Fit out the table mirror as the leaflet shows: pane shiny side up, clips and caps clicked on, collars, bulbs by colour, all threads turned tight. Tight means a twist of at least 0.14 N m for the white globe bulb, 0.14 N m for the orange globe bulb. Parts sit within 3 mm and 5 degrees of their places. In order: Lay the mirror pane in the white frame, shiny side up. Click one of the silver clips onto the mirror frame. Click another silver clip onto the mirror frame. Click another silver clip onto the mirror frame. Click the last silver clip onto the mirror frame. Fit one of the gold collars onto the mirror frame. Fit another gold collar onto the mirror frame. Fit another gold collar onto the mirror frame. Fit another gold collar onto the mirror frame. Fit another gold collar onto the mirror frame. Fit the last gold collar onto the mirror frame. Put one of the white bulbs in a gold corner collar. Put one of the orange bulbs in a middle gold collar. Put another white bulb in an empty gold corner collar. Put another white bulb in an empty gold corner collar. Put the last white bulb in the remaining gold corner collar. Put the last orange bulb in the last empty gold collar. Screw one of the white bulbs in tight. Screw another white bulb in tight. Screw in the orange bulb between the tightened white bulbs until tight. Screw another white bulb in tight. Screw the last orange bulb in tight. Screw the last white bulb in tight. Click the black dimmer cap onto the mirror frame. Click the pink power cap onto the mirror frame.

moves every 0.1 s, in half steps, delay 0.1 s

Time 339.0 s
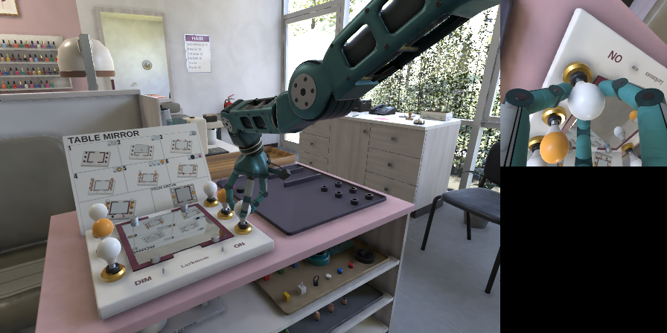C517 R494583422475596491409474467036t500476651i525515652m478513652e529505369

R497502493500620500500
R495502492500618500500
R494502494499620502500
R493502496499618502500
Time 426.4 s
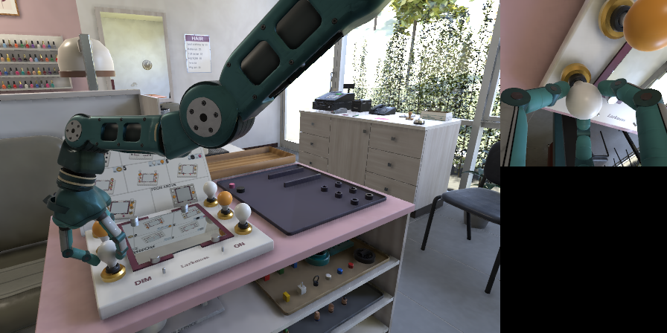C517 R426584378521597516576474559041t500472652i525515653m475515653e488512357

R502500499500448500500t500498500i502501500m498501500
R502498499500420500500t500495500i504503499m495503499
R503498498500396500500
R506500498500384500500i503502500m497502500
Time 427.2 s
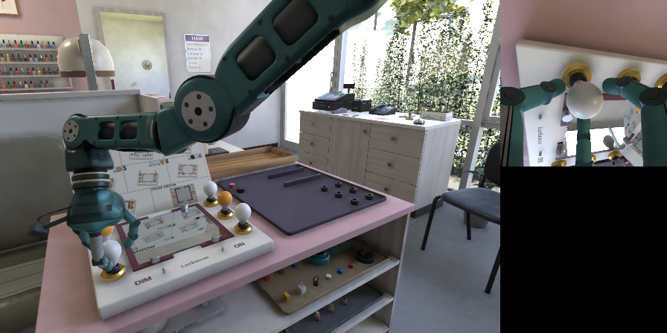C517 R426584378488597523457474586053t500466652i530517653m470517653e486510357

R504500502500382500500
R501500502502382499500
R500500503502382499500
R500500503500380497500
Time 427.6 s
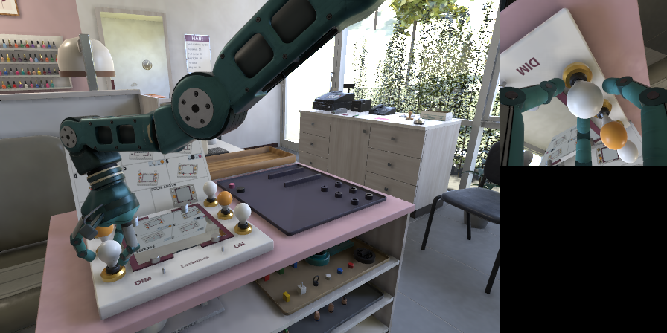C517 R427584378474596507407473526053t500465653i530517653m470517653e486509357

R500498503499380498500
R500498503500382500500
R500500503500380500500
R497500502502380499500
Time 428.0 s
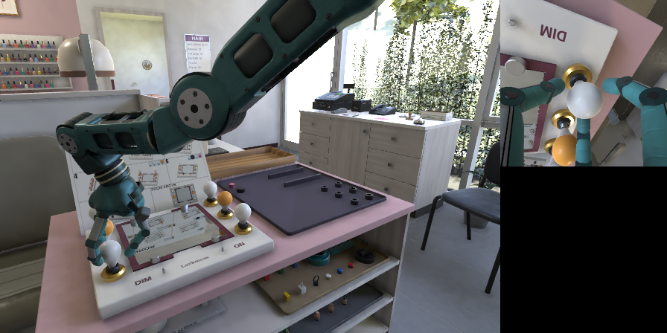C517 R426584378478596485419473448053t500465653i530517653m470517653e486510356

R497500502502380499500
R496500501501382502500
R497502500501382502500
R497500500500380500500
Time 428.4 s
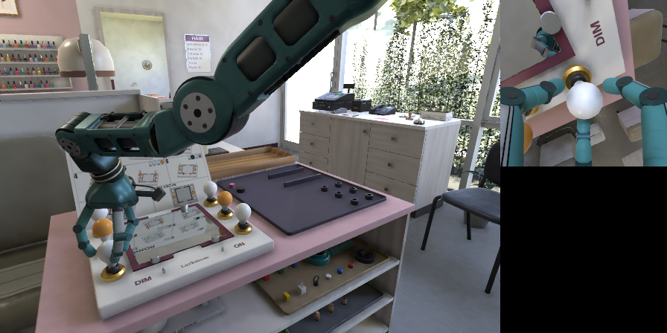C517 R426584378494597475476474407053t500465653i530517653m470517653e487511356

R496500498500380500500
R496500498500382500500
R498502497501386502500
R497500500501406502500
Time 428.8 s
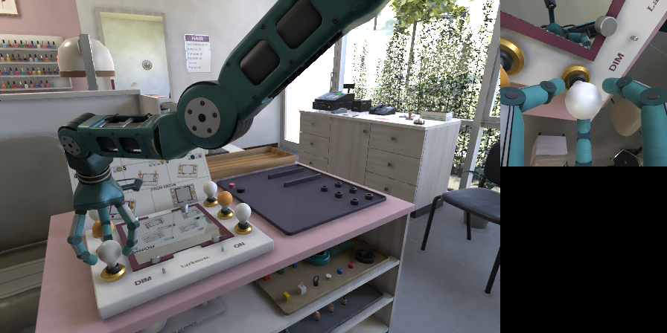C517 R426584378517596480561474425053t500465653i530517653m470517653e488513355

R498500501500430503500
R500498500498462501500
R501500502500486500500
hold
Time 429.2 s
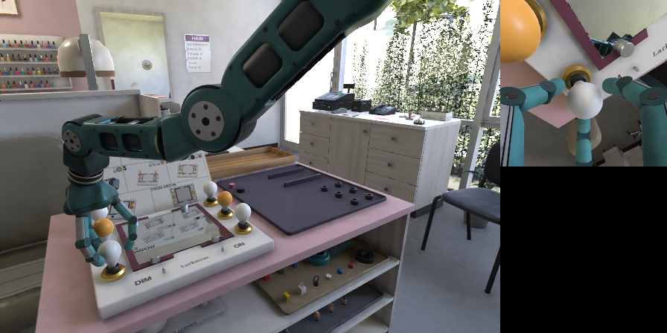C517 R426584378522597487582474449053t500465653i530517653m470517653e489514355

R500500500500500500500
hold
Rt500503500i497498500m503498500
Rt500506500i495497500m505497500
hold
Rt500506500i495497500m505497500
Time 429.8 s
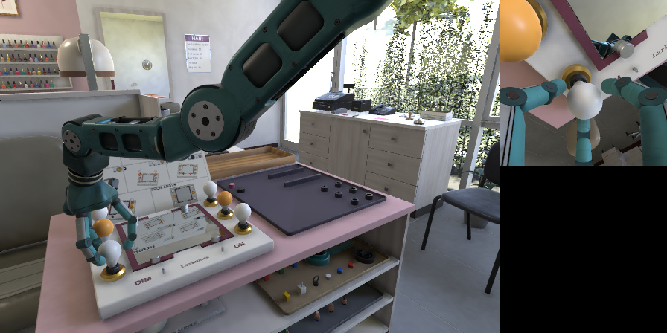C517 R426584378522597487582474449046t500469653i527516653m473516653e489514355

Rt500506500i495497500m505497500
Rt500506500i498499500m501500500
Rt500503499i496498498m504497498
Rt500507496i490494495m511494495
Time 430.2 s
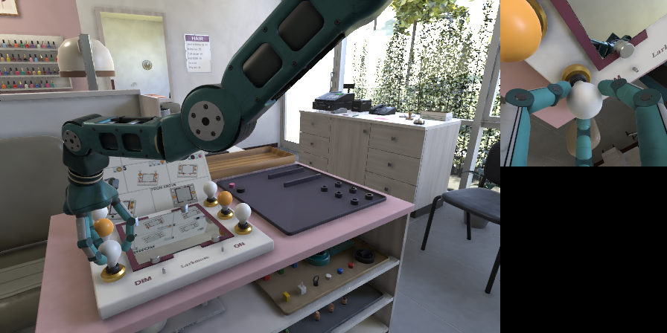C517 R426584378522597487582474449040t500474653i525515653m474515653e489514355

Rt500512494i483491492m518490492
Rt500513494i482490492m518490492
R500498500500504500500
R501498502500524500500
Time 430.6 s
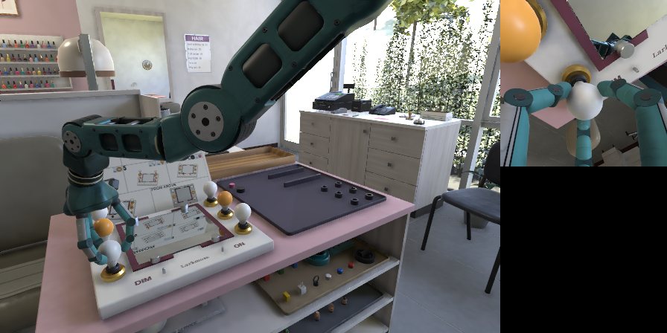C517 R426584378522597486582474448037t500475652i524514652m476514652e489514355

R502498503500550500500
R504498502500580500500
R504498502500604500500
R506498501500618500500
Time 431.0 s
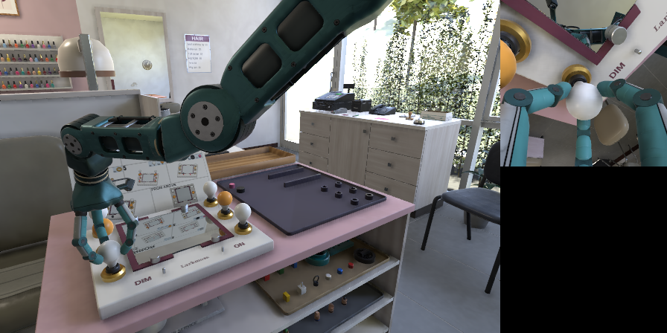C517 R426584378512597477546474415037t500475652i524514652m476514652e489513355

R506498501500620500500
R506498501499622498500
R504498499499620498500
R506498498500620500500
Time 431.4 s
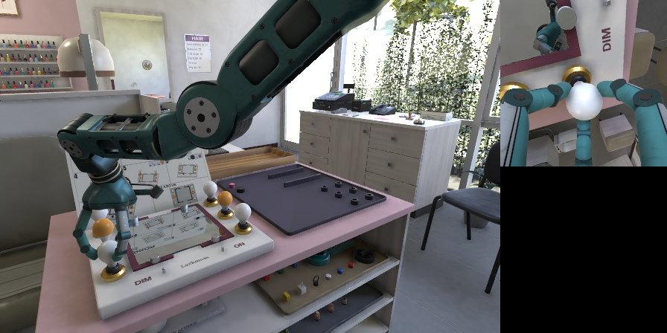C517 R426584378490596475466474410037t500475652i524514652m476514652e487512355

R505498496500620500500
R505498496499620498500
R502498496499620498500
R502498496499620498500
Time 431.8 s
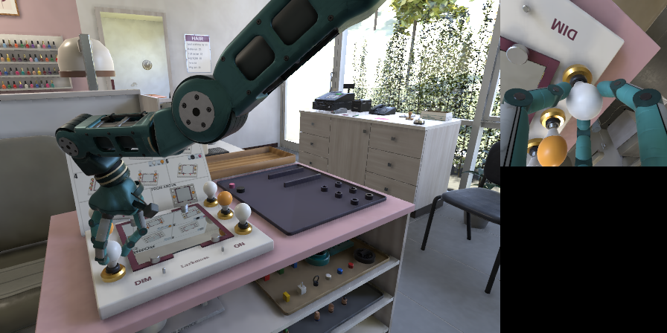C517 R426585378477597488414474456037t500475652i524514652m476514652e486510356

R502498496500620500500
R500498497498620501500
R499498496498620501500
R498498497498620501500
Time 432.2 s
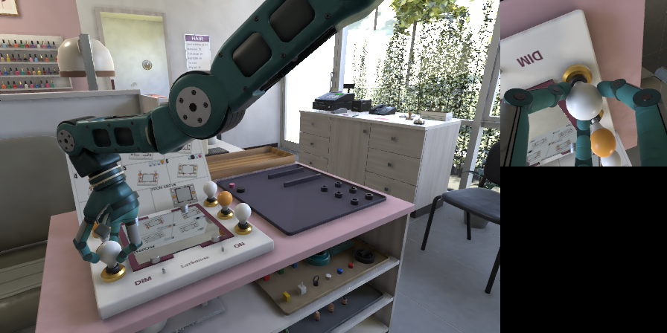C517 R426585378476597510410474536037t500475652i524514652m476514652e485509357

R498498497500620500500
R497498500500622500500
R497498500500622500500
R497498500498622501500
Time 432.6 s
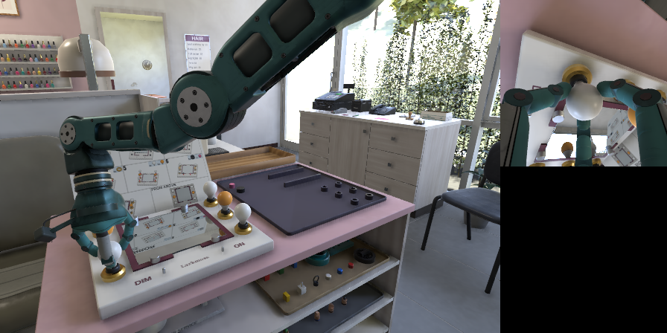C517 R426585377495597525477474594037t500475651i524514652m476514652e486509357

R496496501500622503500
R498494501501624502500
R498494504501620502500t500511496i484492492m518490491
R497494502502598503500i483491492m517491492
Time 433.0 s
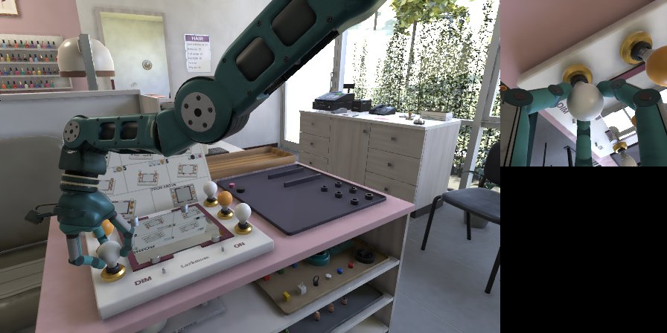C517 R426585378516597520555474580036t500475651i524514652m477513652e487511357

R497494502502572503500
R498494501501542502500
hold
R500494500
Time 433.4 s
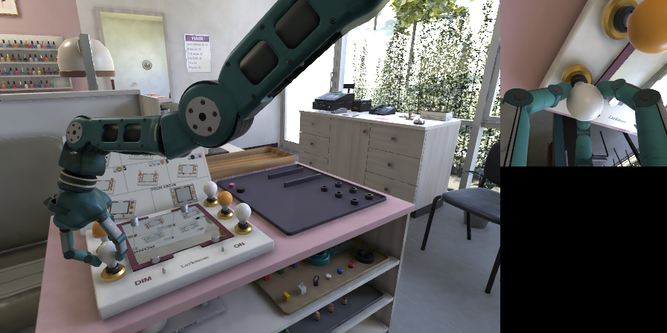C517 R426585378521597514578475558036t500475652i524514652m477513653e488512357

R500494500503502500500
Rt500509497i487493495m513493494
Rt500503499i495498498m505498498
R500494500503500500500t500499500i501500500m499500500
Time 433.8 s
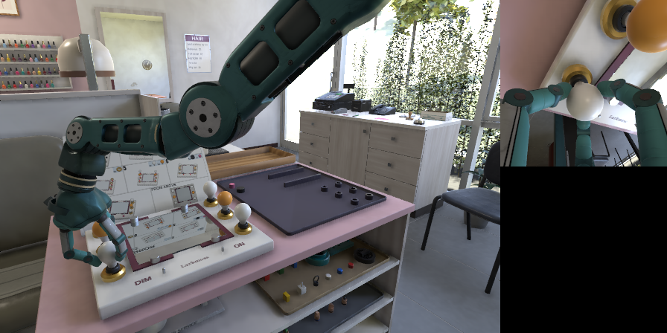C517 R426585378521597515578475557037t500475652i524514652m477514653e489513357

R500494500503498500500t500499500m499501500
R500496500500490500500t500499500i501501500m499501500
R502498499500474500500t500498500i502501500m499501500
R503500498500456500500t500494499i505503499m495503499
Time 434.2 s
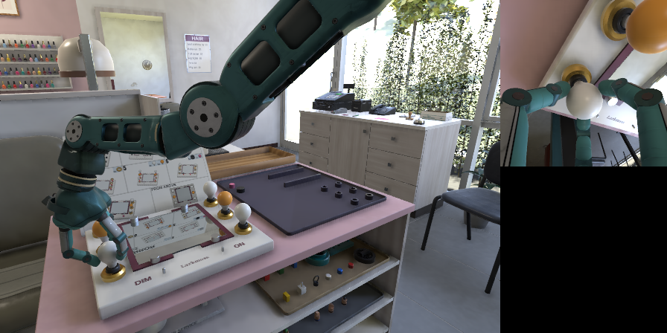C517 R426584378520597516575475561042t500472652i526515653m474515653e489513356

R503502498502430499500t500493500m495503499
R504500499499412498500t500495500i503502500
R503500498499418498500m499501500
R504500499499438498500
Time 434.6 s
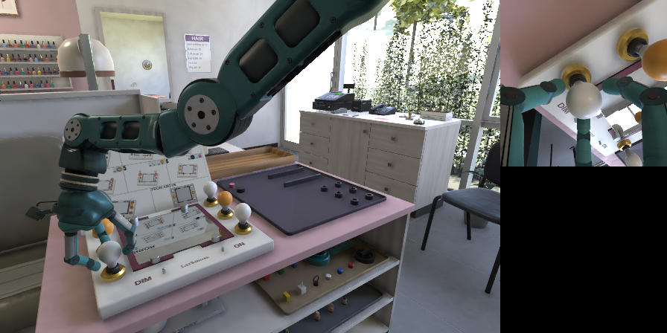C517 R426584378508597525530474592053t500466652i530517652m469518652e487511357

R502500499500466500500
hold
hold
hold
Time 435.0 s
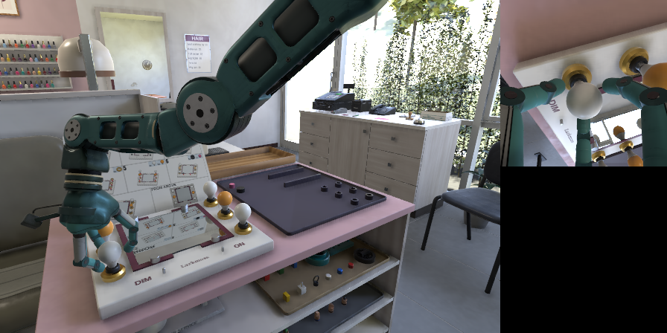C517 R426584377504597525516474595053t500466652i530517652m470517652e487511357

Rt500504500i496498500m504498500
hold
Ri496498500m504498500
Rt500504500i496498500m504498500
Ri496498500m504498500
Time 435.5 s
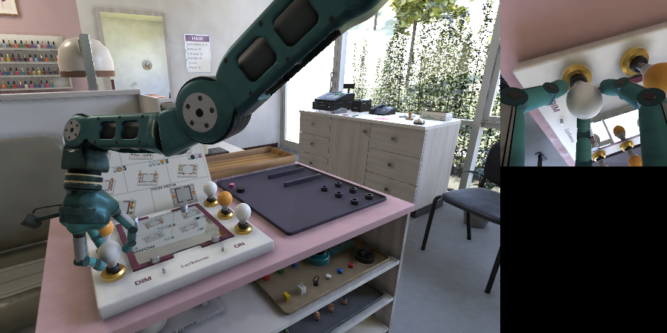C517 R426584378504597525516474595045t500470652i527515652m474515652e487511357

Rt500504500i496497500m504498500
Rt500504501i500500499m500500499
Rt500500501i498499499m502499499
Rt500504498i491495497m508495497
Rt500509495i484491494m515491494
Rt500512494i482490492m518490492
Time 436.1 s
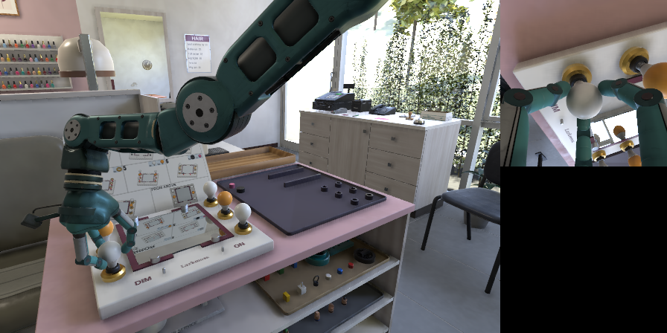C517 R426584378504597525516474595039t500473652i525514652m476514652e487511357

hold
R502498499500510500500t500511496
R500498500500532500500
R498498501500560500500
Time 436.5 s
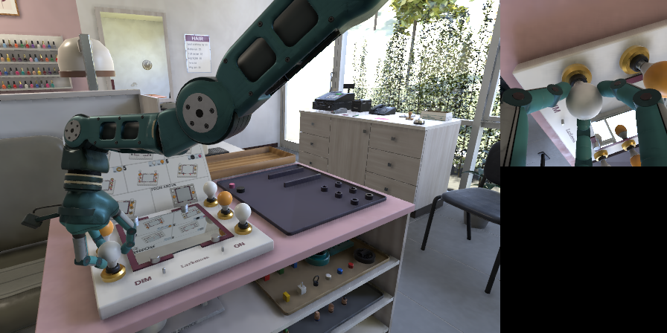C517 R426585378506597525524474594037t500474651i524514652m476514652e487511357

R497498500500588500500
R496496501501594502500
R496496501501580502500
R497494502501554502500
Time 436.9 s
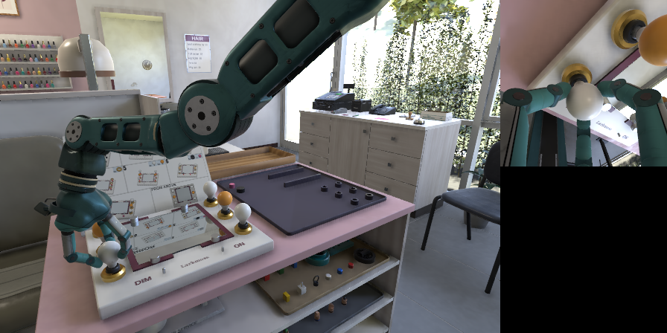C517 R426585378519597517571474565036t500474651i523513652m477513652e488512357

hold
R499494498501508502500
hold
hold
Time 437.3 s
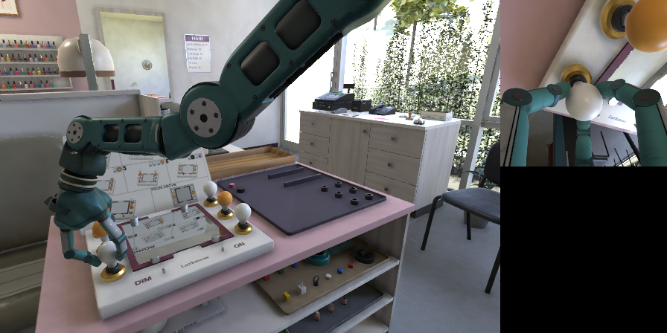C517 R426585378521597515578475558036t500474652i523513652m477513652e489513357

Rt500506498i492495497m508495497
Rt500499500i499500500m501500500
R499494498502498499500i501500500m499500500
R499496498502490499500t500498500i501501500m499501500
R500496497500472500500i502501499m499501499
R503498498500450500500t500497500i502501499m499501499
